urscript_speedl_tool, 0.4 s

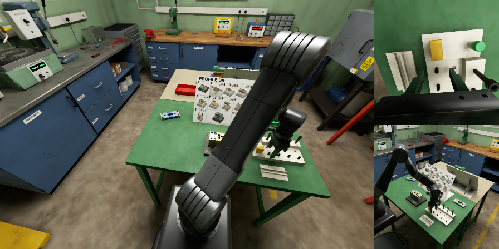R 441 624 435, 0 100 -1, 18 1 98, 56. Base. Camera 1538, 0 70 71, 100 0 0

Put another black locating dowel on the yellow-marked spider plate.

speedl(in_tool([-0.001, 0.001, 0.037, -0.02, -0.01, 0.00]), a=5)
rq_move(205)
set_base([0.000, 0.000, 0.000])
